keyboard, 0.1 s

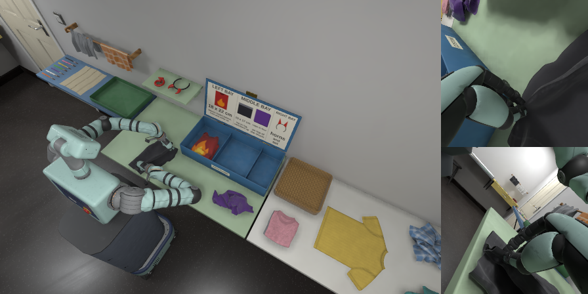R -506 1341 744, -40 86 30, -69 -50 52, 0, tips 14 38 103, 18 47 106, 2 42 103. L -329 1324 880, -3 94 33, -78 -22 58, 0, tips 14 -36 102, 17 -47 105, 3 -42 103. Base. Camera 1385, 0 83 56, 100 -1 0

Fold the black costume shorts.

R> f1 s1 L> f1
